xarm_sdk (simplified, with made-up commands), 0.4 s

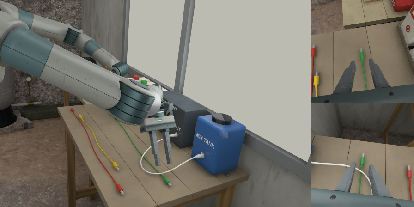R 615 -344 68, -1 -51 -86, -100 2 0, 38. L 634 294 69, 1 52 -85, 100 -1 0, 38. Base. Camera 145 -1018 591, 49 80 -34, 87 -49 9
right.set_servo_cartesian([615.1, -343.5, 67.8, 179.9, -30.9, -91.3])
right.set_gripper_position(251)
left.set_servo_cartesian([634.3, 294.4, 69.0, 179.9, -31.4, 89.6])
left.set_gripper_position(255)
base.move(0.0, 0.0, 0.0)

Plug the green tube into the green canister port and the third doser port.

right.set_servo_cartesian([613.5, -370.0, 23.0, 179.9, -30.9, -91.3])
right.set_gripper_position(198)
left.set_servo_cartesian([633.6, 325.1, 22.8, 179.8, -31.1, 88.1])
base.move(-0.1, 0.0, 0.0)
